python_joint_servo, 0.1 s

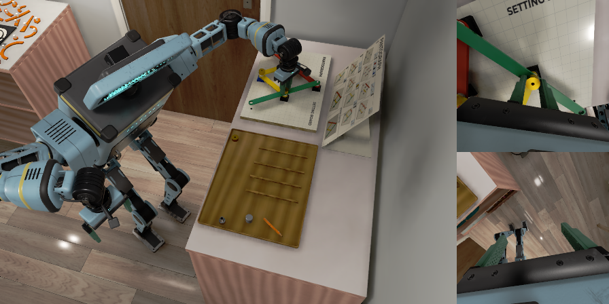R joints 19 124 31 118 126 -86 40, 394 -338 236, 0 0 -100, 0 -100 0, 110. L joints 63 89 -26 100 -90 95 3, 414 557 75, 1 0 -100, -13 -99 0, 27. Torso joints 343. Base. Camera 994 -493 1239, -39 45 -80, 78 62 -4
right.servo_j([0.333, 2.172, 0.533, 2.063, 2.207, -1.507, 0.701])
right.gripper.move(0.110)
left.servo_j([1.098, 1.557, -0.455, 1.752, -1.566, 1.660, 0.061])
left.gripper.move(0.027)
torso.move(0.343)
base.move(0.000, 0.000, 0.000)

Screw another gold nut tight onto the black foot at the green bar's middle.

left.servo_j([1.093, 1.546, -0.444, 1.750, -1.576, 1.674, -0.409])
left.gripper.move(0.023)
